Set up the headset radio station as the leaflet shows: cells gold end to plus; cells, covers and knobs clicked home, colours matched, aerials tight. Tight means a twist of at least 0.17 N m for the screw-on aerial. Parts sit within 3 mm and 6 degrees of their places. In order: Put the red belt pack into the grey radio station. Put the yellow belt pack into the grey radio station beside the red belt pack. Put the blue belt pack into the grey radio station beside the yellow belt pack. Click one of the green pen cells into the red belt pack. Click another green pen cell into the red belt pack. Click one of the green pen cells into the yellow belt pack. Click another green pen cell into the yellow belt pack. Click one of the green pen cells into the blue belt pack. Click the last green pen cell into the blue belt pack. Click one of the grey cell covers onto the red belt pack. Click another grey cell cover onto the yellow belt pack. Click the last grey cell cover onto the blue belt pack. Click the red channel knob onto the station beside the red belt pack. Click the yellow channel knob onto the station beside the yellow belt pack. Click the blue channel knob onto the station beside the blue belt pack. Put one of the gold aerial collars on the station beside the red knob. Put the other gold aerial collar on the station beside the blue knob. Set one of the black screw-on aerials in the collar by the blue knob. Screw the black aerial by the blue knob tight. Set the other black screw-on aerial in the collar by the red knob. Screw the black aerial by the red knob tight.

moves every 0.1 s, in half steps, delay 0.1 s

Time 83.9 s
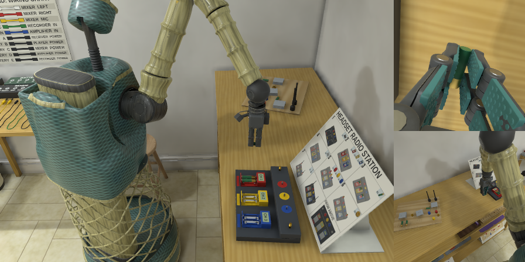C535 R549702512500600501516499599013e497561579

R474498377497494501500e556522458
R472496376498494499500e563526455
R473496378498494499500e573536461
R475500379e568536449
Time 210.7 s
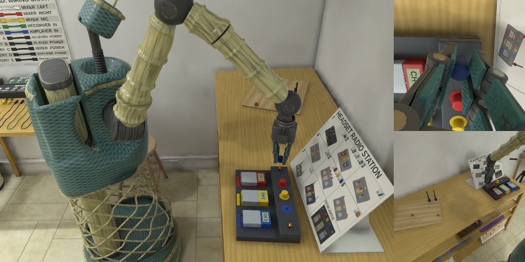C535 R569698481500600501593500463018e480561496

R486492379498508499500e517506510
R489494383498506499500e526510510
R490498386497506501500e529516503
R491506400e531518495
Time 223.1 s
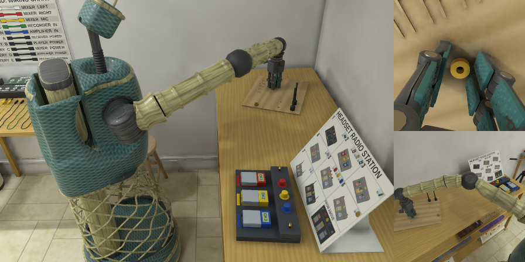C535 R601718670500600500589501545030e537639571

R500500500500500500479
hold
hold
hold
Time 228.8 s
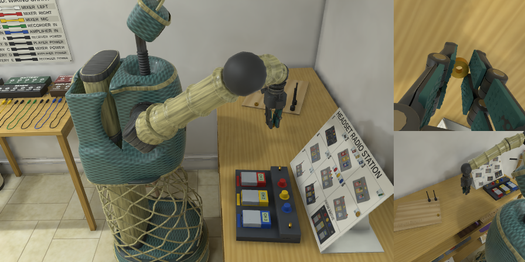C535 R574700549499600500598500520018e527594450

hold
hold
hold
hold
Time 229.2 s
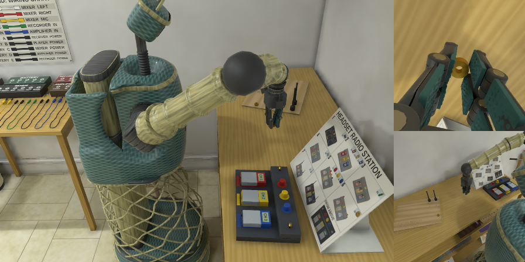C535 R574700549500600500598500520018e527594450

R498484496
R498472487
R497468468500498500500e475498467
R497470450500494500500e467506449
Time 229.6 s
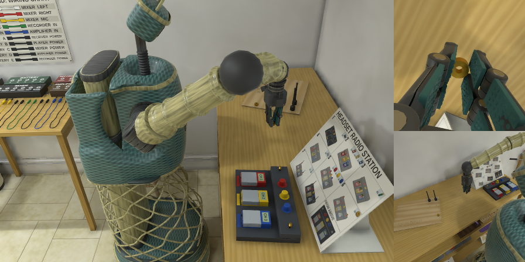C535 R574695546500600500598500520018e523593446

R495476425500490500500e458514432
R493486408500486500500e452522419
R493494397499484502500e446530414
R492502389497482501500e442538412
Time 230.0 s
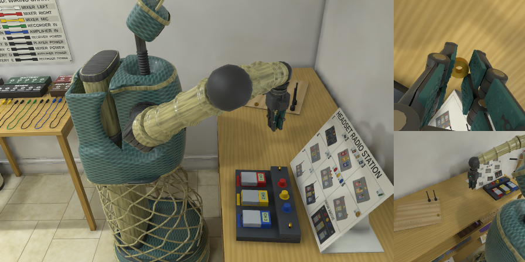C535 R572691527500600501595500530018e513597429

R491506387497482501500e440544412
R492506389498482499500e438544416
R492510394498482499500e440546424
R491514403497484501500e445546436
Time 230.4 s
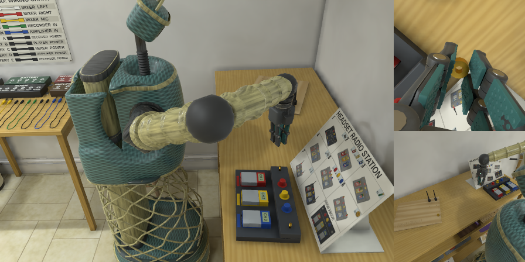C535 R571693503501600501590499543018e499608410

R494518418497488501500e454542448
R497520434497490501500e465534461
R498524455e478526474
R499524474
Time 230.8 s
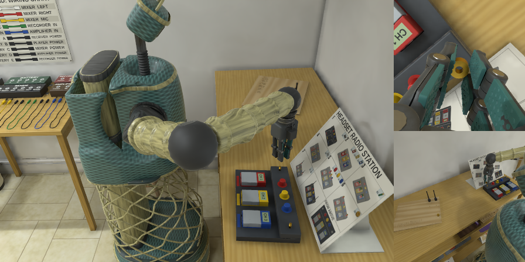C535 R570698488500600500587500549018e491616400

R499516490
hold
hold
hold
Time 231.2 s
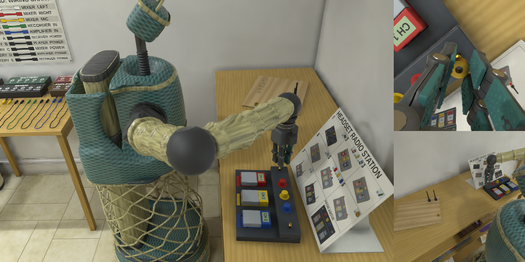C535 R570700486500600500587500549018e491617400

hold
hold
R502498501
hold
R502500501
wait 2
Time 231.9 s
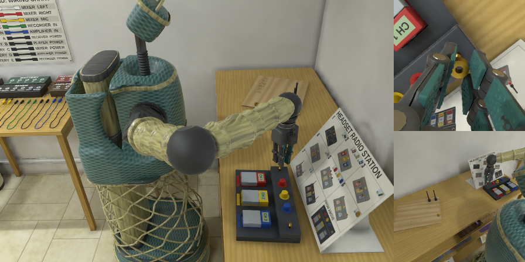C535 R570700486500600500587500549018e491617400

hold
R496510502
R495522501
R495526501
R497522501
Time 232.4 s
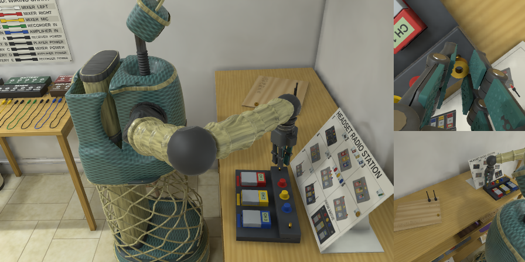C535 R569703487500600499587500549018e492618400

R499520502
R499520502
R499512502
hold
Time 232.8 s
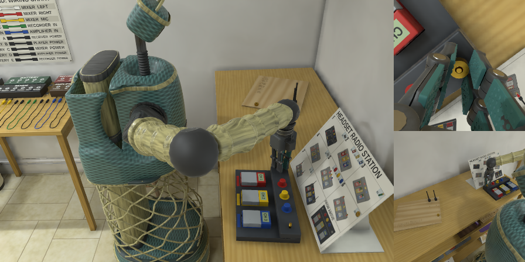C535 R569707486500600499587500549018e493618400

hold
R500502500
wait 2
R503502499
R502504501e503508495
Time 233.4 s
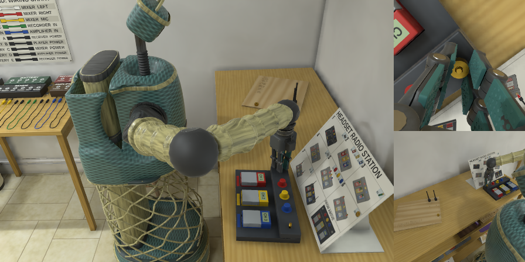C535 R569707486500600499587500549018e493618400

hold
R499502502
hold
hold
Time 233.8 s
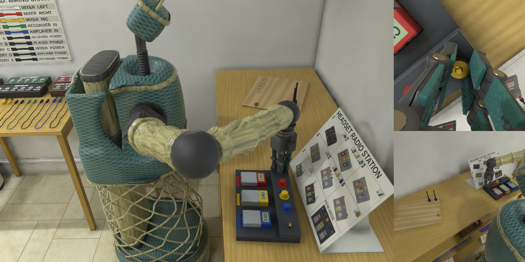C535 R569707486500600500587500549018e493619399

hold
R500504500
R500508500500500500512
R499508502
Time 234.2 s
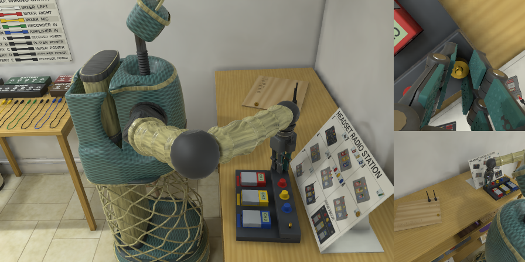C535 R570708486500600500587500549021e493620399

hold
hold
R500498500
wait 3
R499484502
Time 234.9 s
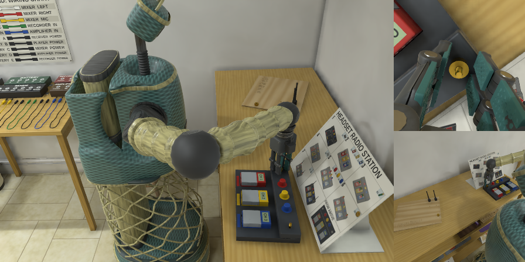C535 R569709486500600500587500549030e493620399

R499468506
R499458525
R503458548500496500500e520472525
R503466578500490500500e542466543
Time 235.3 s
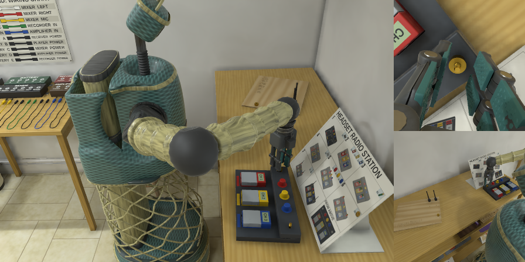C535 R569702490500600500587500549030e494615402

R501480602500484500500e560460560
R501492618500478500500e574460572
R501500627500472500500e582466582
R500506629502470501500e584472587
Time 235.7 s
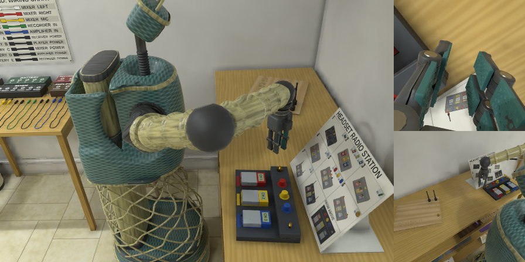C535 R570698512501600499580500561030e509606418

R501508630502468501500e582478591
R502508628502470501500e578484593
R501508630503470499500e576490597
R501508630503470499500e572494599
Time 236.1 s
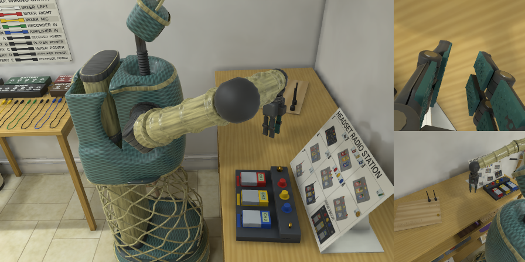C535 R570700540500600499564501577030e527602439

R501508630503468499500e568498602
R501508630502468501500e565504607
R501508630502470501500e560508608
R501508630503470499500e555512608
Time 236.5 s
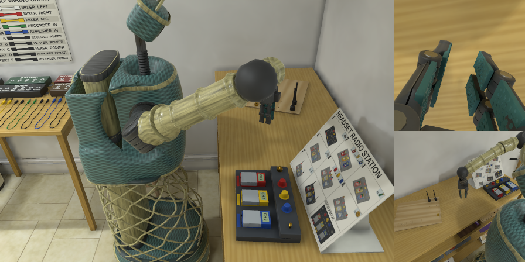C535 R570701568500600499545501590030e540602463

R501506630503470499500e550516610
R502506628503470499500e545520611
R503508627501470498500e540524611
R502510626501472498500e536526611
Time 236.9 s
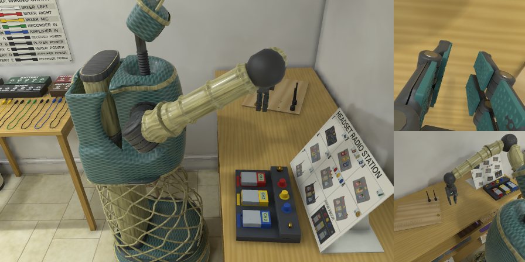C535 R570702595500600499524501597030e550606488

R502514621503474499500e529528607
R503518603503480499500e521528593
R502522584503488499500e516526576
R502526557e511520553
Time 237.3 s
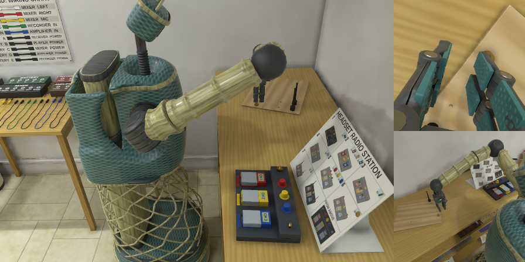C535 R570706620499600499507501600030e555612509

R502528533501498498500e509516533
R502518513
hold
hold
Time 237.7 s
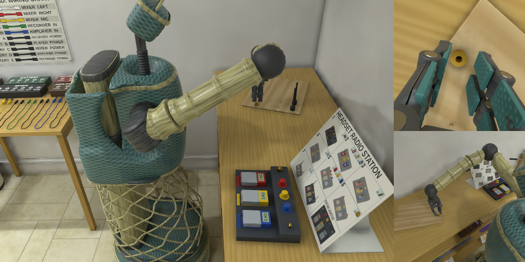C535 R570710626500600500505500600030e556614513

hold
R498520499
R498538499
R497536501
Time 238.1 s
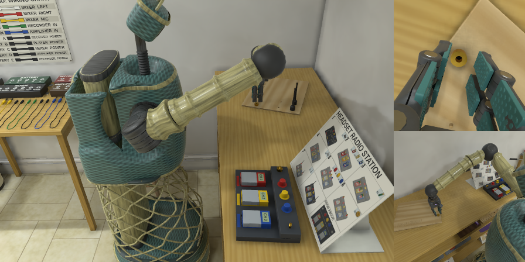C535 R570713626500600500505500600030e556615514

R500522500e506514501
hold
R500502500
hold
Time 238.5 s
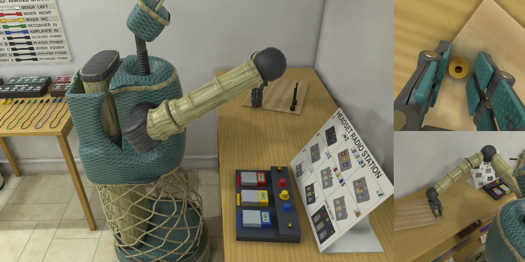C535 R570717626500600500505500600030e557617514

R498500499500500500479
hold
R500500500
hold
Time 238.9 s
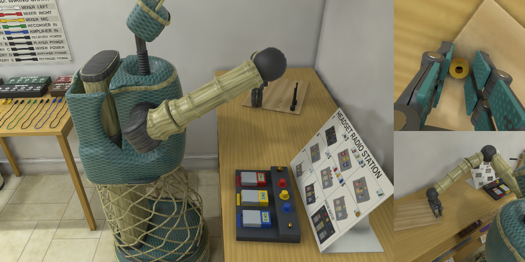C535 R570717626500600500505500600017e557617514

hold
hold
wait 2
R500484500
R500468496
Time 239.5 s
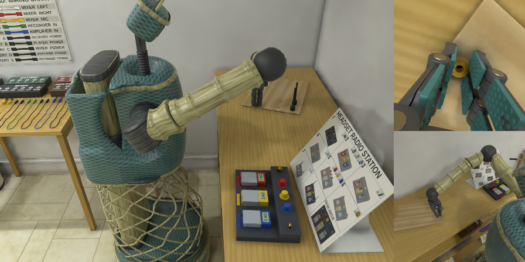C535 R570717626500600500505500600017e557616514

R499456478e491480472
R497454457e489478450
R498460427e487476426
R498466404e483476405
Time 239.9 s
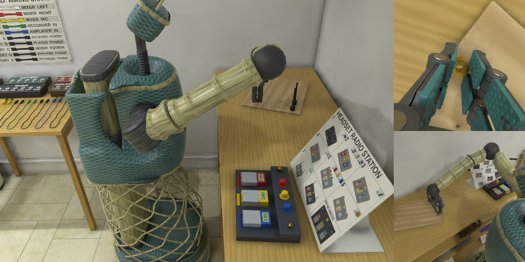C535 R569708619500600500506500600017e554611504

R494478386499498502500e480482390
R495486377e476488382
R495490372499498502500e470492379
R495492372e468498380
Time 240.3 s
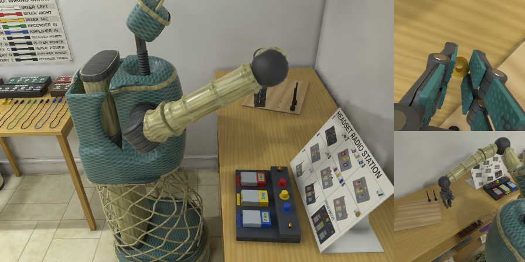C535 R569704594500600501504499600017e549608478

R495494372497496501500e462502381
R495494372e455504382
R493494371e448508382
R494492374497498501500e442512384
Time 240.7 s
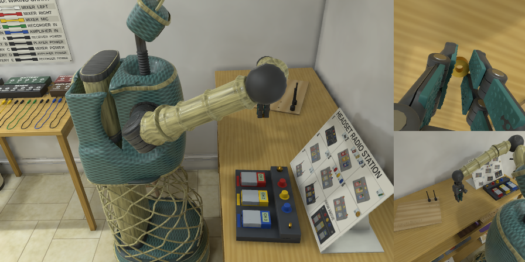C535 R568702567500600501502499600017e540609452

R494494374499496502500e437518385
R495494372e431522387
R495494372498498499500e427524391
R495492372e421528397
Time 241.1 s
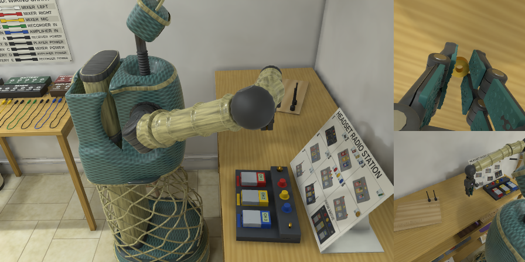C535 R567701539500600501500499600017e525614426

R495492372497498501500e418534402
R497494373497496501500e414538409
R497494373e411542414
R495492372497498501500e408546419
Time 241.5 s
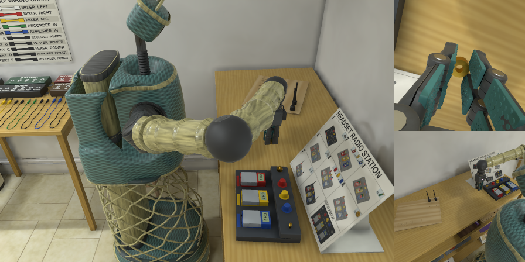C535 R566699512501600501498499600017e506623405

R495492372497498501500e408548427
R495494372497498501500e409550434
R497494373497496501500e411552442
R497492373e413554447
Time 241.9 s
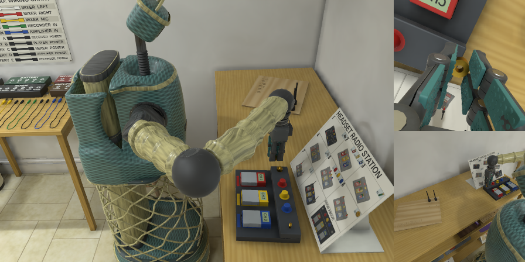C535 R565698484501600501496499600017e486634390

R495492372497498501500e416558454
R495492372497498501500
R497494373
R498492372497498501500
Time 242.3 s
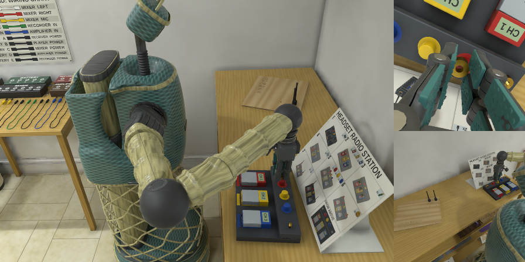C535 R564696457500600501494499600017e468646381

R496496375
R496500382497498501500
R496506399
R497510417
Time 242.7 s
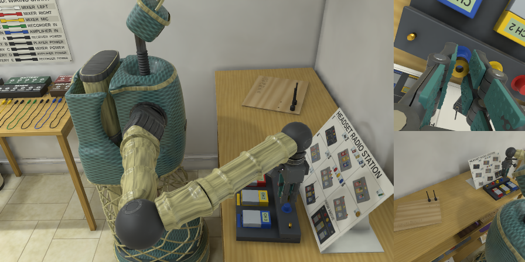C535 R563696431500600501493499600017e456656377

R498518443
R499524465
R501516482
hold
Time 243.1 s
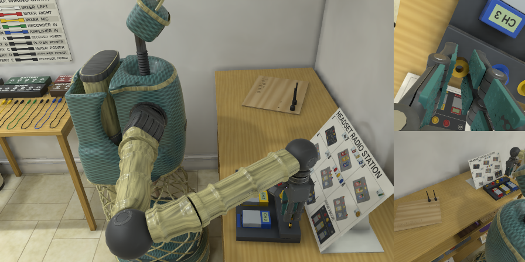C535 R563700419500600500493500600017e452660376

hold
hold
R502508501
R503516499
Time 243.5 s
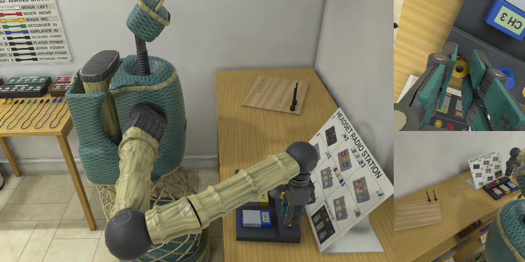C535 R563701419500600500493500600017e452660376

R500520500501500498500
R499520502
R499520502
R500518500
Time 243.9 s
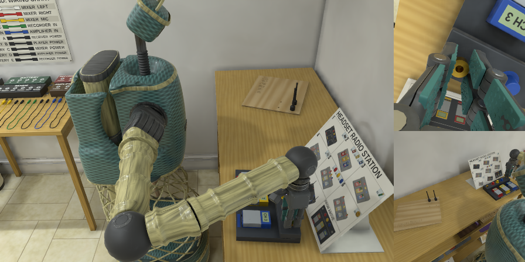C535 R563705419501600500493500600017e451661376

R500512500
hold
hold
hold
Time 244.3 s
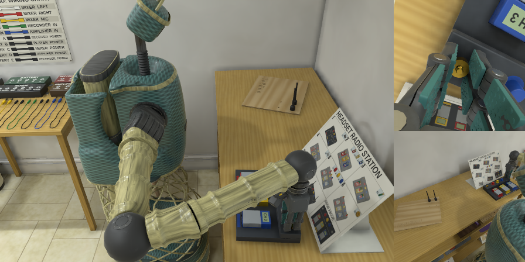C535 R563708419501600501493499600017e451662376

R499502502
R499508502500500500513
hold
hold
R501498503
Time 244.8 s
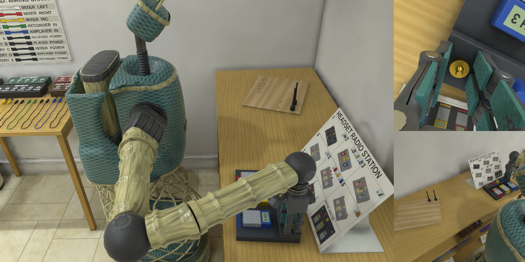C535 R563709419501600501493499600030e451662376

hold
hold
hold
R499486502
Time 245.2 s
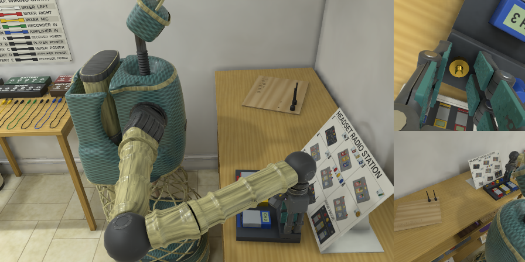C535 R563709419501600501493499600030e451662376

R501470505
R505456519500498500500e517488503
R509452537499496502500
R514458564499490502500
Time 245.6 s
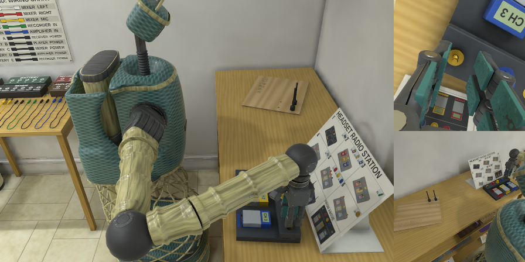C535 R564701423500600501491500600030e454659376

R522464586500482500500
R527472606500468500500
R528478615500456500500
R528484620500450500500e578444529
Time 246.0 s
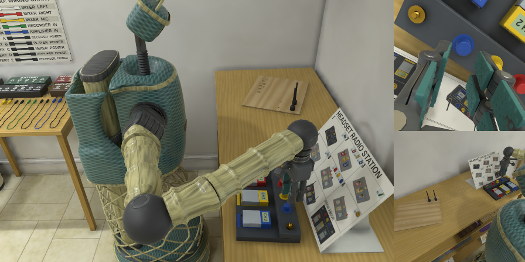C535 R569694444500600500469500595030e468646381

R528488620502448501500e582450533
R530490621502446501500e585448540
R531488619501446498500e583452543
R530488621501444498500e587454550
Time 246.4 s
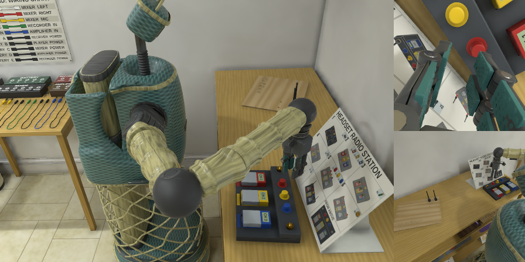C535 R575692470500600499435500576030e487635390

R528488620502446501500e588456555
R531488619502446501500e588460560
R531488619503446499500e586466563
R530488621503446499500e586472568
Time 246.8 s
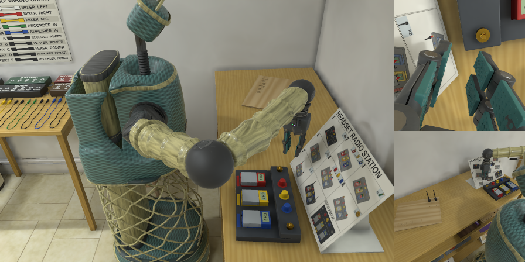C535 R582689496499600500410500544030e506626403

R530488621501446498500e584476571
R531488619501446498500e582480577
R531488619502446501500e580482581
R531490619502446501500e578488584
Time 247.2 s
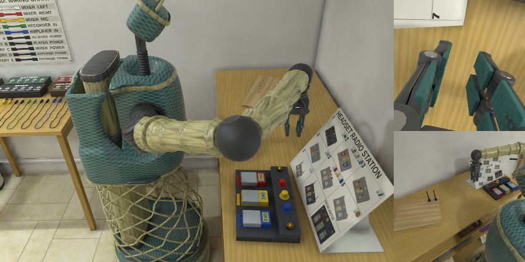C535 R588687521499600499400499505030e524621421

R530488621501446498500e576492588
R530488621501446498500e573496590
R531488619501446498500e567498592
R531490619503446499500e564504597
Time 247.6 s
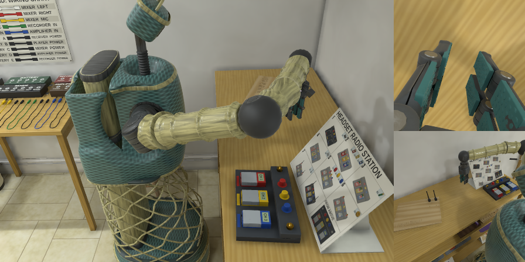C535 R594684547500600499406499465030e540619441

R531488622503446499500e560506599
R530488621501446498500e557508605
R531488619501444498500e552510606
R531490619501446498500e547514608
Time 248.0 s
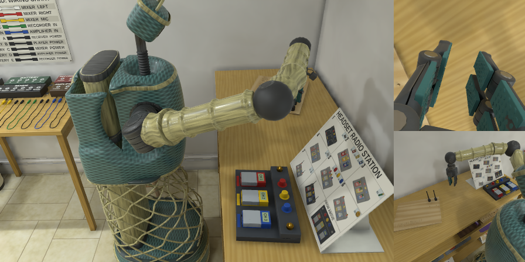C535 R600681573499600499428499431030e552621464

R532490617501448498500e541514609
R529492614501454498500e535514608
R528496608501464498500e528516604
R525502593501476498500e522516591
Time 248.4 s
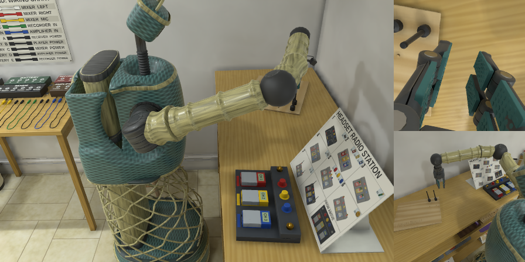C535 R606680598499600499455499411030e560624488

R521508576501486498500e514514575
R516518553
R510522531
R506514513501500498500
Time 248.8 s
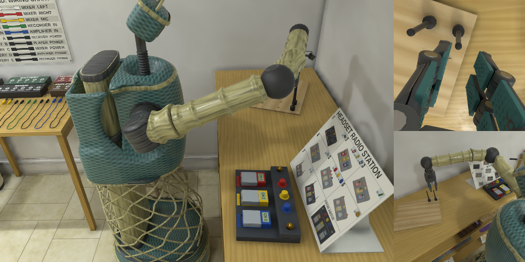C535 R609683611500600499460499408030e562627501

hold
hold
hold
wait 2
R501500498
